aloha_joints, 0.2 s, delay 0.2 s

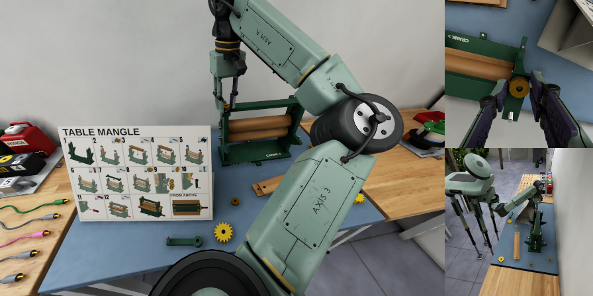R joints 61 113 -64 85 -66 115 -158, 690 -111 275, 0 1 -100, -23 97 1, 32. Torso joints 598. Base. Camera 237 -15 513, 72 -13 -68, -18 -98 0
[1.066, 1.979, -1.122, 1.487, -1.150, 2.012, -2.760, 0.27, 0.598, 0.000, 0.000, 0.000]

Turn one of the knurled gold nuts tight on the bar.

[1.100, 2.049, -1.193, 1.494, -1.087, 1.940, -2.221, 0.15, 0.600, 0.000, 0.000, 0.000]
